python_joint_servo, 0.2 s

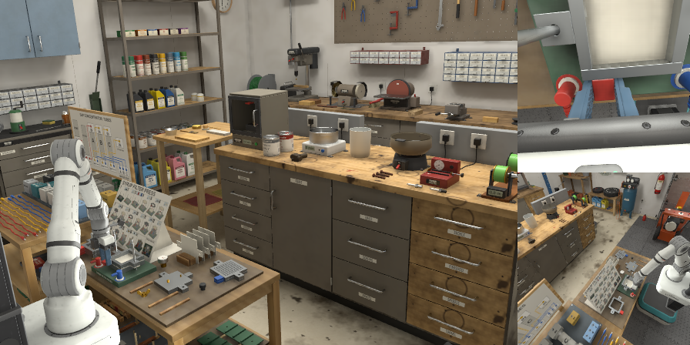R joints -49 28 120 -2 32 50, 361 340 70, 2 0 -100, 0 -100 0, 25. Torso joints 418. Base. Camera -426 -1359 954, 68 68 -29, 70 -72 -5
arm.servo_j([-0.854, 0.495, 2.086, -0.026, 0.551, 0.873])
arm.gripper.move(0.025)
torso.move(0.418)
base.move(0.000, 0.000, 0.000)

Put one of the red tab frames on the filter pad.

arm.servo_j([-0.854, 0.497, 2.086, -0.026, 0.550, 0.873])
arm.gripper.move(0.038)
